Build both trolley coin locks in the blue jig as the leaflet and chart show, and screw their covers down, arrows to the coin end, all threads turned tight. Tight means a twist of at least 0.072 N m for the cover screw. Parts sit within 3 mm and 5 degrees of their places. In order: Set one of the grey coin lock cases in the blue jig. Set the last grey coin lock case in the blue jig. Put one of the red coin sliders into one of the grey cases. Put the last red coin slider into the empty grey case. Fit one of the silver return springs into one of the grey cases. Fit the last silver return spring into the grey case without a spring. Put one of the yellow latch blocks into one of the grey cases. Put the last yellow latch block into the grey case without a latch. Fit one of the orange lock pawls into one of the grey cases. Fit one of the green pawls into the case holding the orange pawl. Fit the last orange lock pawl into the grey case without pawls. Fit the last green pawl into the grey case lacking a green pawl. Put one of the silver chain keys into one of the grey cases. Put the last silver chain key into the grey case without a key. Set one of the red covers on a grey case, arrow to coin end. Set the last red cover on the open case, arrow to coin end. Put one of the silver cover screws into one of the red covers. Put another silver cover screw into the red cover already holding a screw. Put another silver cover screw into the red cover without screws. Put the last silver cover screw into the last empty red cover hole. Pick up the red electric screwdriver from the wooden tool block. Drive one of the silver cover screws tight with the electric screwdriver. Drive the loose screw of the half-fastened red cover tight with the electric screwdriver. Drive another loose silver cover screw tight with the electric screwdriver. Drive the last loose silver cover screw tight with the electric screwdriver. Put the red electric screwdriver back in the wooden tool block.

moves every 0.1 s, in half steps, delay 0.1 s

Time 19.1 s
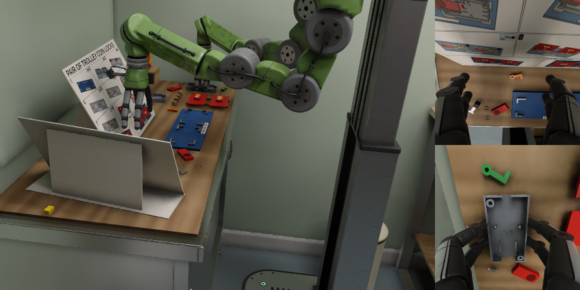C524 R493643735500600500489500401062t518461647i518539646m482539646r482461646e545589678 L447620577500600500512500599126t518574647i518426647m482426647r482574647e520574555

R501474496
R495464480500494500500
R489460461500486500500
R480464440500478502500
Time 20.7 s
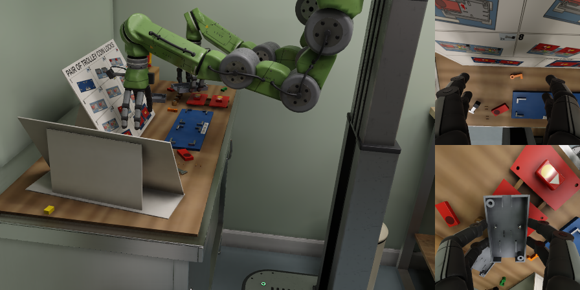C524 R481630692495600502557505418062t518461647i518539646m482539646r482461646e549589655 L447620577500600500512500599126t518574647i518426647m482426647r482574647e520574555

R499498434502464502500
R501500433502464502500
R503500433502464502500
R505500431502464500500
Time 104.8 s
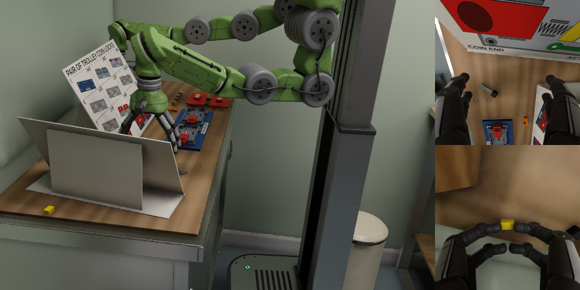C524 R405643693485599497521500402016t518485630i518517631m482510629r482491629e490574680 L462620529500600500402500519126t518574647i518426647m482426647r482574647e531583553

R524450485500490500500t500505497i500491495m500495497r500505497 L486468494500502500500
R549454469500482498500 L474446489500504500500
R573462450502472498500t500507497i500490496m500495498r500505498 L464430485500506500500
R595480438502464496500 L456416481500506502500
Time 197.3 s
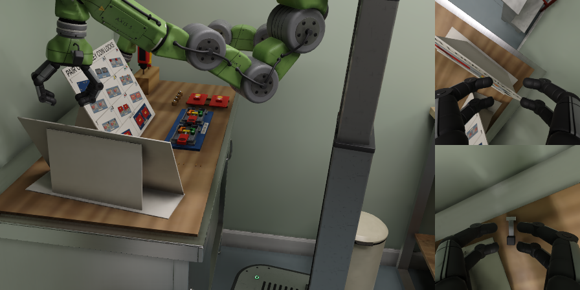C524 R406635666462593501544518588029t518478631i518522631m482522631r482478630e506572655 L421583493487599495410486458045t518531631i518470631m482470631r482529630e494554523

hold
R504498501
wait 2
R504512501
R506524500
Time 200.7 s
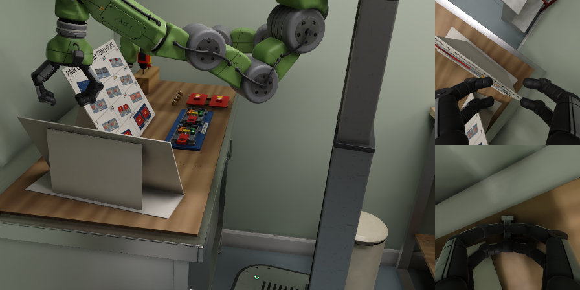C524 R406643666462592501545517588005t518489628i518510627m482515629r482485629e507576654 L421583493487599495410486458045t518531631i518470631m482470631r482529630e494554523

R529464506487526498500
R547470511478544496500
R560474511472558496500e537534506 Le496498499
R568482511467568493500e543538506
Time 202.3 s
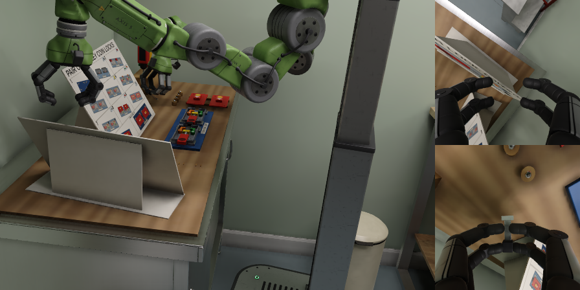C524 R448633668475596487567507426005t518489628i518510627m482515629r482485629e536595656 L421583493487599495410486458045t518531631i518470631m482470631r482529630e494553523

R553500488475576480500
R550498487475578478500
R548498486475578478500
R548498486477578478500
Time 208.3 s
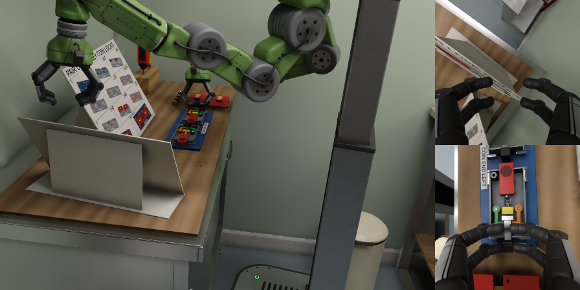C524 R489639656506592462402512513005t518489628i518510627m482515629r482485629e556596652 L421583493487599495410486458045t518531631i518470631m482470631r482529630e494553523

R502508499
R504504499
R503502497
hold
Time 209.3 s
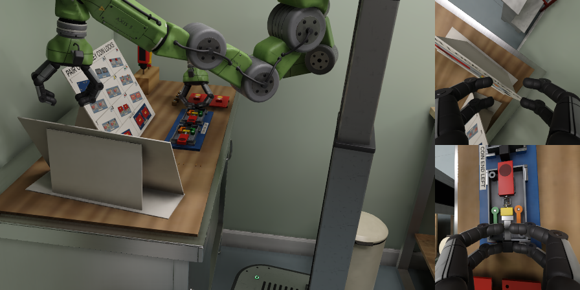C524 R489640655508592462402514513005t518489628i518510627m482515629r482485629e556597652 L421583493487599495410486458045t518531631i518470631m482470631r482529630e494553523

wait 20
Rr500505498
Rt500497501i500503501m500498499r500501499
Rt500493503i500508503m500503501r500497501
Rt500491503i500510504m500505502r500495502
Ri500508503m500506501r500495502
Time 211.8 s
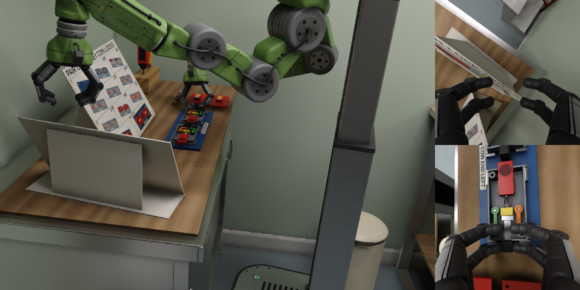C524 R489640655508592462402514513014t518484629i518514629m482516630r482483629e556597652 L421583493487599495410486458045t518531631i518470631m482470631r482529630e494553523

Rm500504501r500496501
Rt500499500m500502500r500498500
hold
R502496501
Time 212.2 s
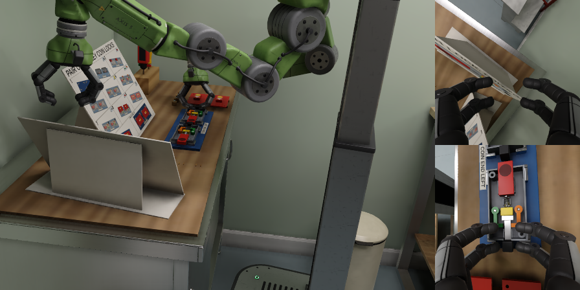C524 R489640655508592462402513513025t518479631i518520631m482521631r482479631e556597652 L421583493487599495410486458045t518531631i518470631m482470631r482529630e494553523

R502490499
R502482499
R502470501
R502464501
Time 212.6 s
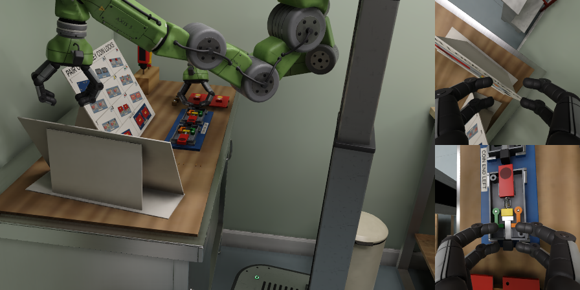C524 R489637655508592462402513513025t518479631i518520631m482521631r482479631e556594652 L421583493487599495410486458045t518531631i518470631m482470631r482529630e494553523

R502462501
R502468501
hold
R502494501
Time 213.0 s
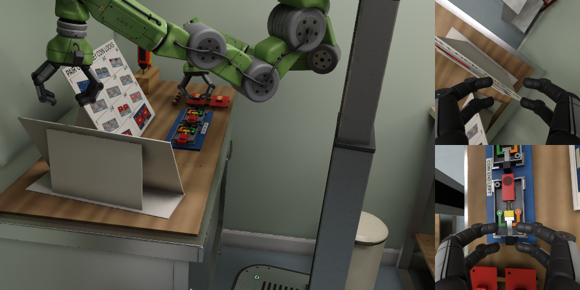C524 R489631655508592462402513513025t518479631i518520631m482521631r482479631e556588652 L421583493487599495410486458045t518531631i518470631m482470631r482529630e494553523

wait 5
R502500501
hold
hold
hold
B494495497
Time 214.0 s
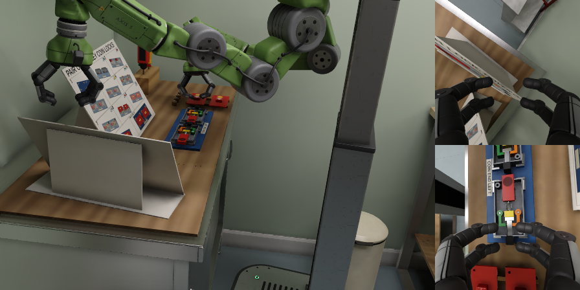C524 R489631655508592462402514513025t518479631i518520631m482521631r482479631e556588653 L421583493487599495410486458045t518531631i518470631m482470631r482529630e494553523

B483487491
B471478485
B467474483
B472477486
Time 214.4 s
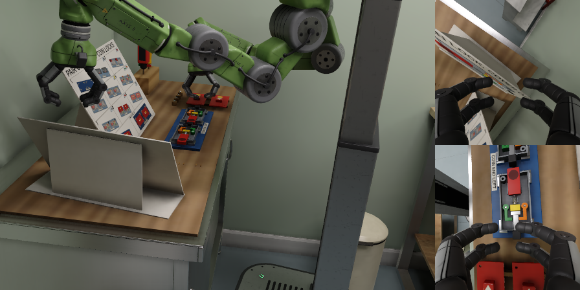C524 R499632660507592462402514516025t518479631i518520631m482521631r482479631e570587658 L426584500488599495409487461045t518531631i518470631m482470631r482529630e503553531

B484487492
hold
hold
hold
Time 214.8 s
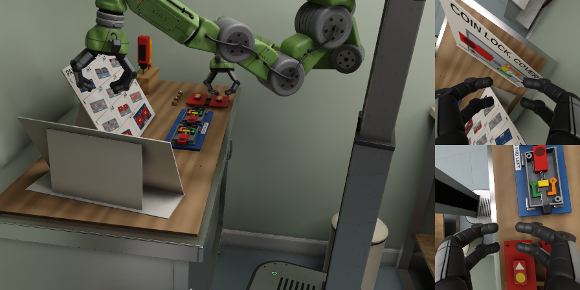C524 R512630667504592461402512518025t518479631i518520631m482521631r482479631e575588660 L436580509486599494408485463045t518531631i518470631m482470631r482529630e507553535

hold
hold
hold
hold
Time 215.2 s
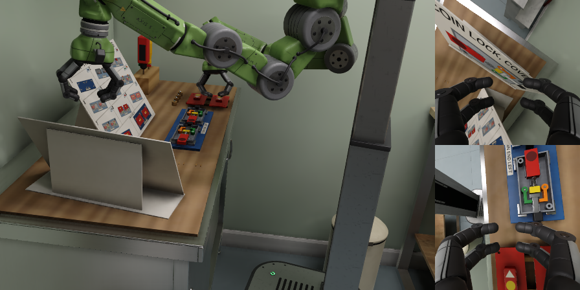C524 R507631665506592461403514517025t518479631i518520631m482521631r482479631e574588660 L431584506488599496408487463045t518531631i518470631m482470631r482529630e506553534

hold
hold
hold
R489500512504500501500t500496500i500505500m500504500r500496500
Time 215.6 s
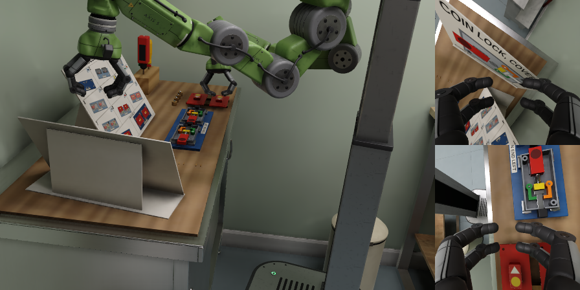C524 R508631666506592461402514517025t518479631i518520631m482521631r482479631e574588660 L432583507487599495408486463045t518531631i518470631m482470631r482529630e506553534

R483498529510498503500t500495500i500506500m500505500r500495500
R470496553517496505500
R461498569523496505500
R465500582530494507500t500499500
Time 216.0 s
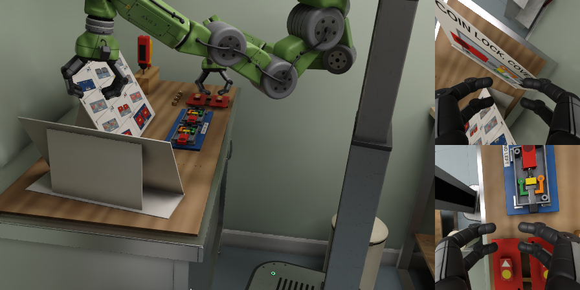C524 R503631673505595469402510517035t518475631i518525631m482525631r482475631e568587663 L433583507487599495408486463045t518531631i518470631m482470631r482529630e506553534

R485502586534494507500
R525504576534494507500
R557508559532494506500
R566508538525494504500
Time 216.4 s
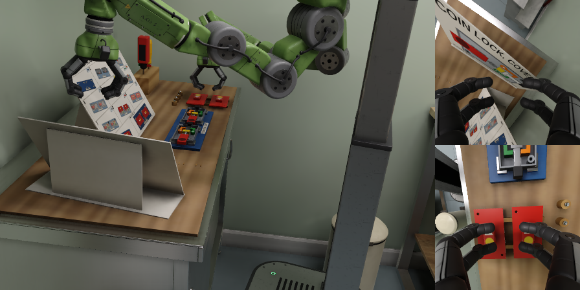C524 R500632688502599488401504515036t518474630i518526631m482526631r482474631e568589664 L432583507487599495408486463045t518531631i518470631m482470631r482529630e506553534

R553506524515496501500
R530506513508498499500
hold
hold
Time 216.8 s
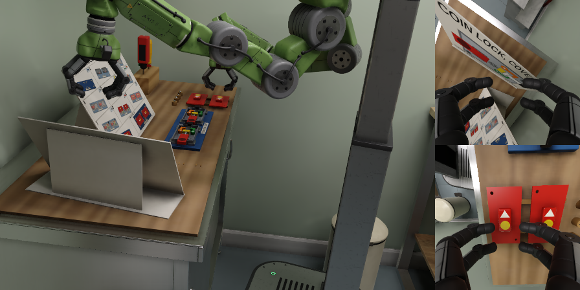C524 R511633694500600500401500512036t518474630i518526631m482526631r482474631e576592661 L433583507487599495408486463045t518531631i518470631m482470631r482529630e506553534

hold
R502508489498500501500
R505520479
R505534479
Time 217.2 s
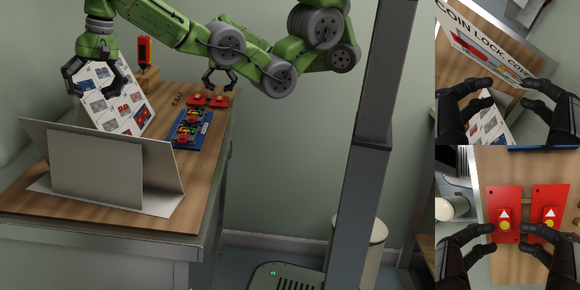C524 R510634694501600500401500512036t518474630i518526631m482526631r482474631e577593660 L432583507487599495408486463045t518531631i518470631m482470631r482529630e506553534

R504540486
R500534494 L503498501
R500522500
R503512501
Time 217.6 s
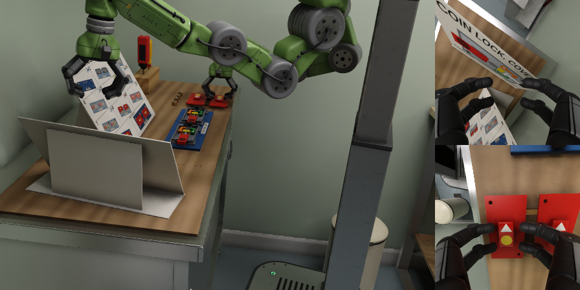C524 R510642690501600500401501512036t518474630i518526631m482526631r482474631e578598659 L432583507487599495408486463045t518531631i518470631m482470631r482529630e506553534

hold
hold
hold
hold
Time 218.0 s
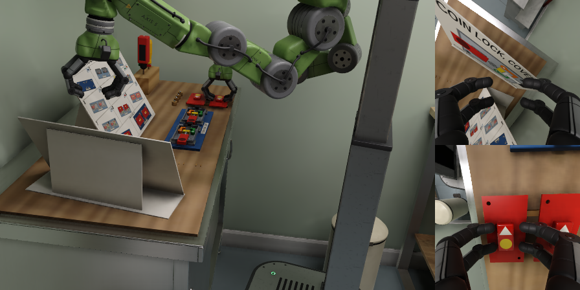C524 R510643690500600500401500512036t518474630i518526631m482526631r482474631e579598659 L432583507487599495408486463045t518531631i518470631m482470631r482529630e506553534

hold
Rt500506500i500494500m500494500r500506500
R503498503499502503500t500512500i500489500m500489500r500511500
Rt500502499i500497499m500497499r500503499
Rt500503498i500495497m500495497r500505497
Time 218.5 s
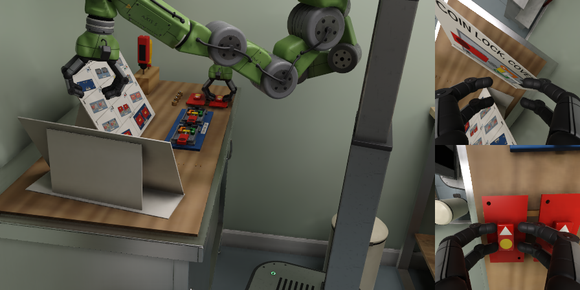C524 R510643690500600499401500513023t518481631i518520631m482520631r482480631e579599659 L432583507487599495408486463045t518531631i518470631m482470631r482529630e506553534

Rt500503497i500492495m500493495r500507495
hold
Rt500505498m500493497r500507497
Rm500493498
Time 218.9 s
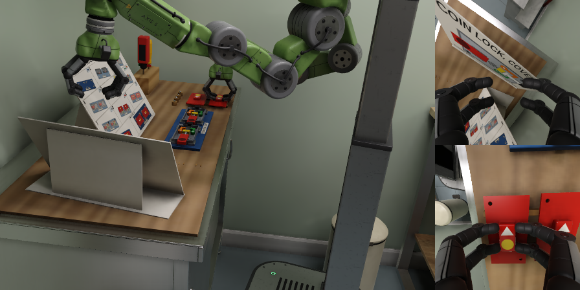C524 R510643690499600499401499513022t518481629i518519629m482519629r482481629e579599659 L432583507487599495408486463045t518531631i518470631m482470631r482529630e506553534

hold
hold
hold
R503498501
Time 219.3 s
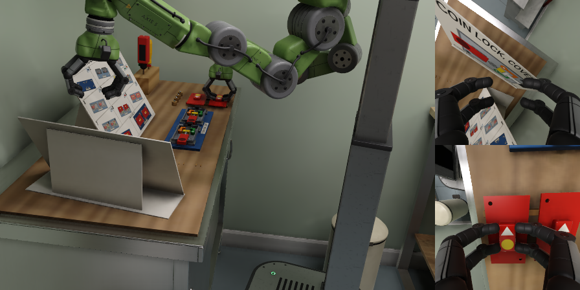C524 R510643690499600499401499513021t518481629i518519629m482519629r482481629e579599659 L432583507487599495408486463045t518531631i518470631m482470631r482529630e506553534

R503488501
R502476499502500499500
R499462490
R490452476
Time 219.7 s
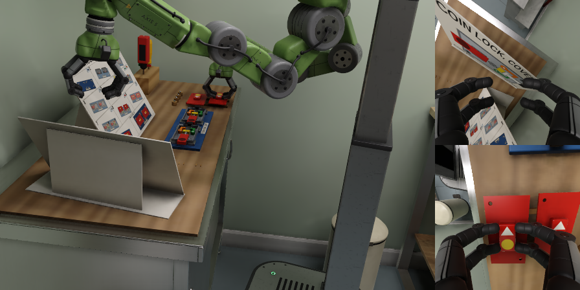C524 R510639690500600500401500513021t518481629i518519629m482519629r482481629e578596659 L432583507487599495408486463045t518531631i518470631m482470631r482529630e506553534

R474456450
R458468423
R449482401e464490483
R443492393e461492480
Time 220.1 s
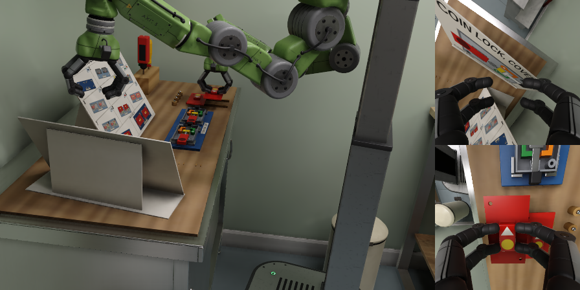C524 R502632675500600501401500513021t518481629i518519629m482519629r482481629e574593656 L432583507487599495408486463045t518531631i518470631m482470631r482529630e506553534

R445500390e460494476
R447502398e458494477
R458504415e462494477
R466506433e468502482 Le498498501
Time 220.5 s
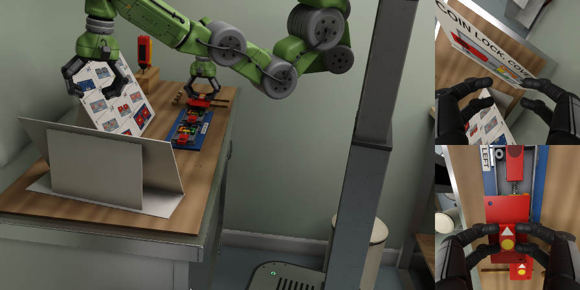C524 R491632654500600501401500513021t518481629i518519629m482519629r482481629e566591651 L432583507487599495408486463045t518531631i518470631m482470631r482529630e506553534

R479514459
R490518478
hold
R502504499
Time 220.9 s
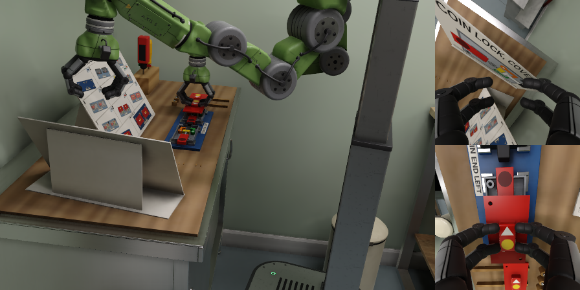C524 R488635648500600501401500513021t518481629i518519629m482518629r482481629e563593649 L432583507487599495408486463045t518531631i518470631m482470631r482529630e507553534

hold
hold
R502500487498498501500
R501504472496498499500
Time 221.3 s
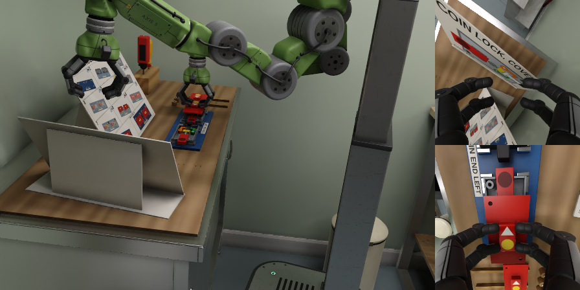C524 R488636647500600500401500512021t518481629i518519629m482518629r482481629e563594649 L432583507487599495408486463045t518531631i518470631m482470631r482529630e507553534

R500506468
R500506475
R502506482
R502504489
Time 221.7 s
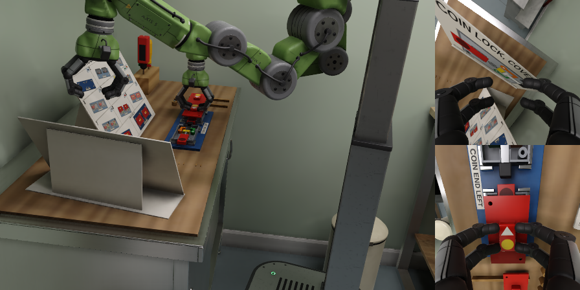C524 R488637641500600499401501512021t518481629i518519629m482518629r482481629e562595648 L432583507487599495408486463045t518531631i518470631m482470631r482529630e507553534

R503504497
R502504499
R501504502
R501504502
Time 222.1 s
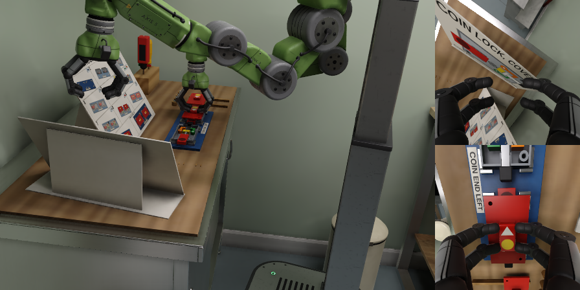C524 R488638641500600498401500512021t518481629i518519629m482518629r482481629e562595647 L432583507487599495408486463045t518531631i518470631m482470631r482529630e507553534

R503502503
R505502502
hold
R503502501
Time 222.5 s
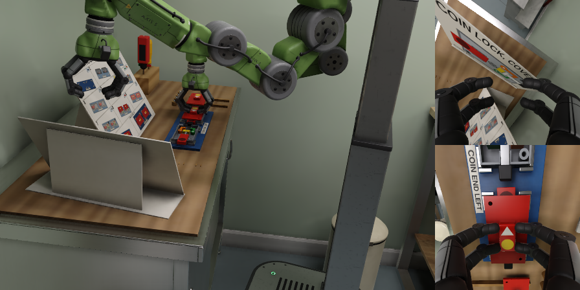C524 R488639641500600498401500512021t518481629i518519629m482518629r482481629e562596647 L432583507487599495408486463045t518531631i518470631m482470631r482529630e507553534

hold
hold
R503500501
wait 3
R503496503
hold
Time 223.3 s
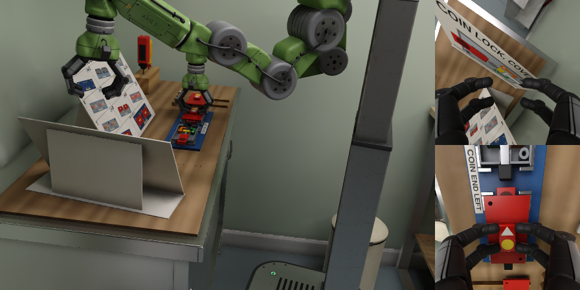C524 R488639641500600498401500512021t518481629i518519629m482518629r482481629e562596647 L432583507487599495408486463045t518531631i518470631m482470631r482529630e507553534

hold
R504500501
hold
hold
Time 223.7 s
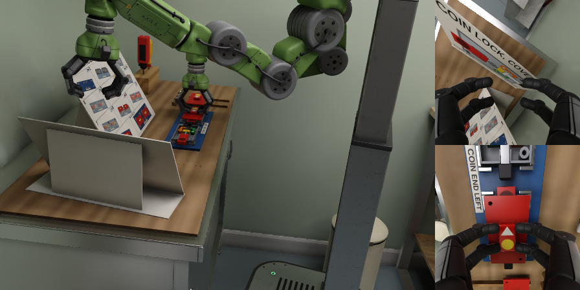C524 R488639641500600498401500512021t518481629i518519629m482518629r482481629e562596647 L432583507487599495408486463045t518531631i518470631m482470631r482529630e507553534

R503500501
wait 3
R503500501
hold
R503502503
hold
hold
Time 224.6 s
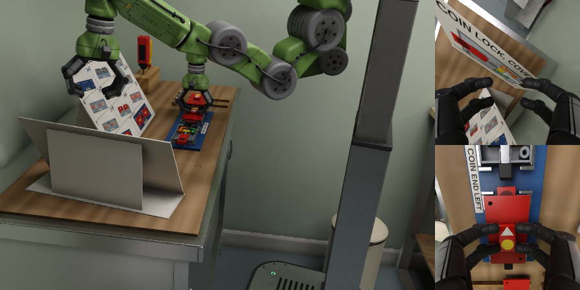C524 R488639641500600498401500512021t518481629i518519629m482518629r482481629e563596648 L432583507487599495408486463045t518531631i518470631m482470631r482529630e507553534

hold
R504500501
R504498501
hold
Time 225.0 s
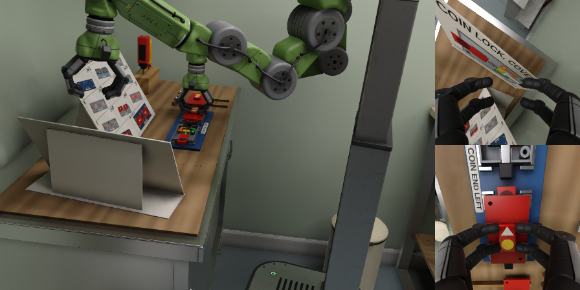C524 R488639641500600498401500512021t518481629i518519629m482518629r482481629e563596648 L432583507487599495408486463045t518531631i518470631m482470631r482529630e507553534

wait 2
Rm500493497r500506499
R503500501
R503502501
hold
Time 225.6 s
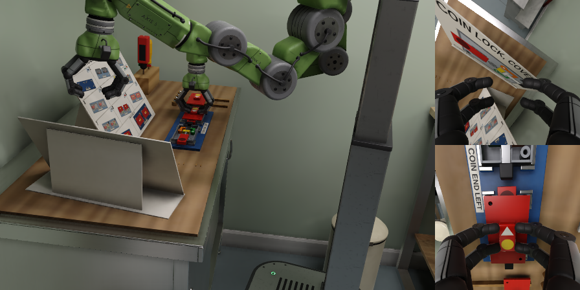C524 R488639641500600498401500512021t518481629i518519629m482518629r482481629e563596648 L432583507487599495408486463045t518531631i518470631m482470631r482529630e507553534

hold
R503502501t500502499i500497499m500496499r500503499
Rt500500501i500499500m500499500r500501500
Rt500499500i500501500m500501500r500499500
Rt500498500i500502500m500502500r500498500
Rt500498500i500502500m500502500r500498500
Rt500497500i500503500m500503500r500497500
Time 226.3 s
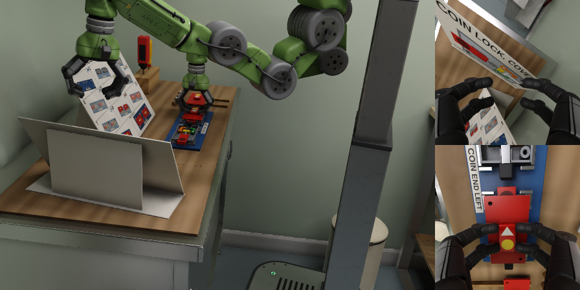C524 R488640641500600498401500512024t518480629i518520629m482520629r482480630e563596648 L432583507487599495408486463045t518531631i518470631m482470631r482529630e507553534

hold
hold
hold
hold
R503494501t500499500m500501500
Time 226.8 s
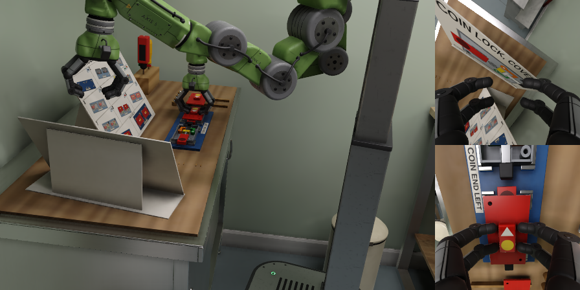C524 R488640641500600498401500512030t518477629i518523629m482523630r482477630e563596648 L432583507487599495408486463045t518531631i518470631m482470631r482529630e507553534

R503488501t500499501i500501501m500501501r500499501
R503476503t500499501
R503464509m500501501
R504458518
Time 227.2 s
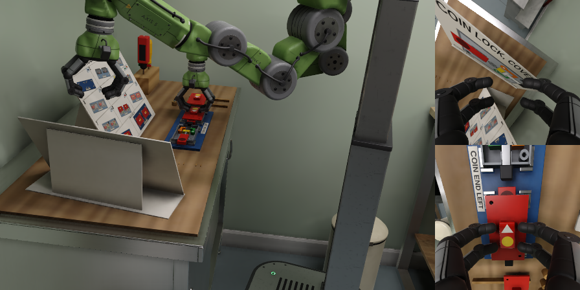C524 R488637641500600498401500512032t518476630i518524630m482524630r482476630e563595648 L432583507487599495408486463045t518531631i518470631m482470631r482529630e507553534

R505460521
R505472520
R504486511
hold
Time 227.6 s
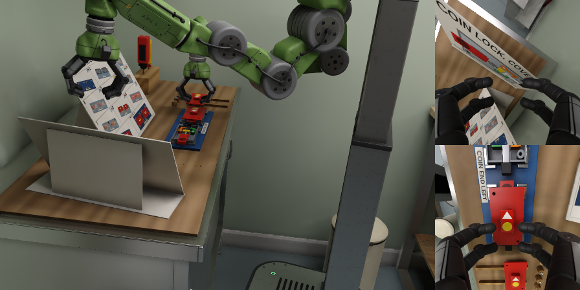C524 R488630645500600498401500512032t518476630i518524630m482524631r482476631e562590649 L432583507487599495408486463045t518531631i518470631m482470631r482529630e507553534

hold
hold
R502510489
R502522480502500499500
R500534481
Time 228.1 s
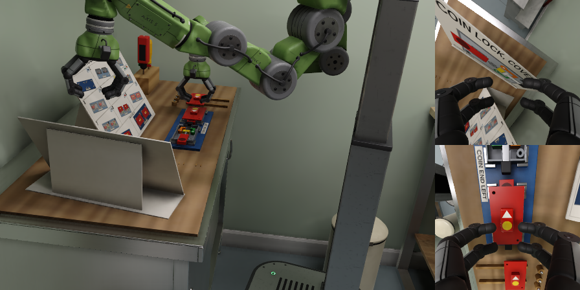C524 R488631644500600498401501512032t518476630i518524630m482524631r482476631e562592648 L432583507487599495408486463045t518531631i518470631m482470631r482529630e507553534

R500536489503500501500
R502532495
R504520499
R503510501
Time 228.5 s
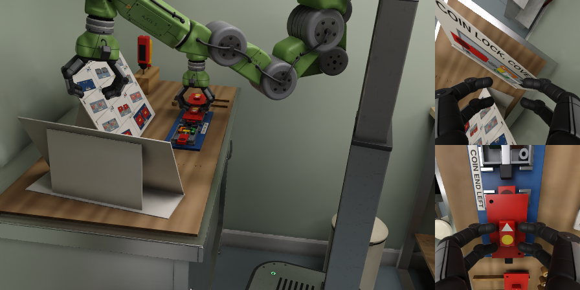C524 R488638641500600500401500512032t518476630i518524630m482524631r482476631e563596647 L432583507487599495408486463045t518531631i518470631m482470631r482529630e507553534

hold
hold
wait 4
R504498501
hold
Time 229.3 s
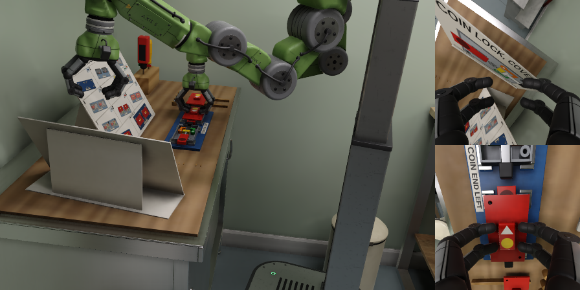C524 R488639641500600500401500512032t518476630i518524630m482524631r482476631e563596647 L432583507487599495408486463045t518531631i518470631m482470631r482529630e507553534

R503498501
R503498501
Rt500503500i500498500m500497500r500503500
Rt500506500i500495500m500495500r500505500
Rt500505500
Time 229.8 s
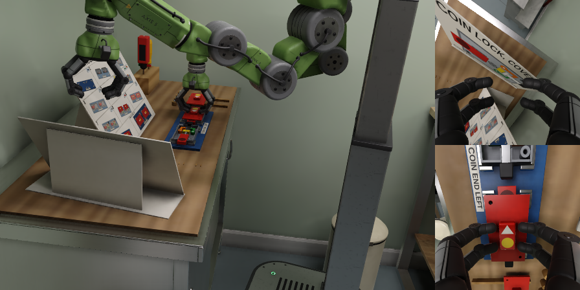C524 R488639641500600500401500512028t518478630i518522630m482522631r482478631e563596647 L432583507487599495408486463045t518531631i518470631m482470631r482529630e507553534

Ri500495500m500495500r500505500
Rt500497500i500500501m500498500r500505500
Rt500499499i500497498m500497498r500503498
Rt500502498i500494497m500494497r500506497
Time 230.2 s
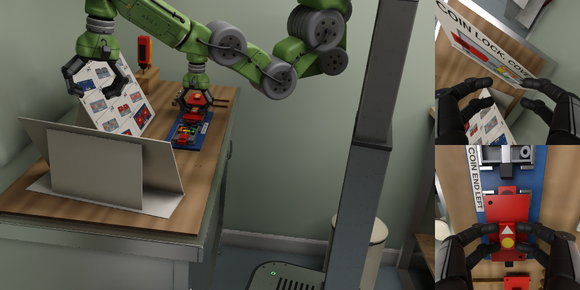C524 R488639641500600500401500512025t518479631i518520631m482520631r482481631e563596647 L432583507487599495408486463045t518531631i518470631m482470631r482529630e507553534

Rt500506497i500490495m500490495r500509495
Rt500505498
R503494501i500493497
R503488501500502500500
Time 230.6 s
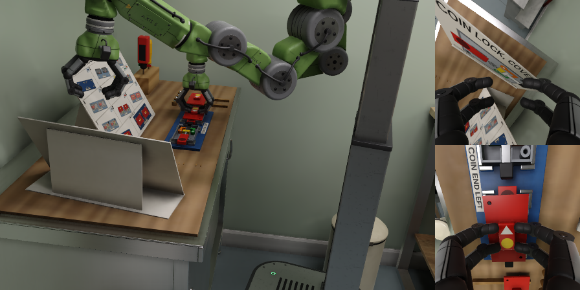C524 R488638641500600500401500512021t518480630i518518629m482518630r482481630e563596647 L432583507487599495408486463045t518531631i518470631m482470631r482529630e507553534

R503486503m500492497
R502484506
R503488516
R505490526
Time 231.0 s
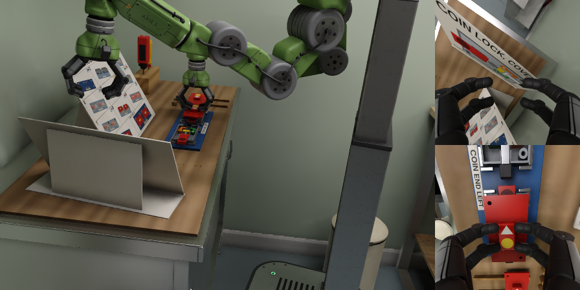C524 R488636643500600500401500513021t518480630i518518629m482518630r482481630e562595648 L432583507487599495408486463045t518531631i518470631m482470631r482529630e507553534

R507494533
R505494532
R505498520
R503498509
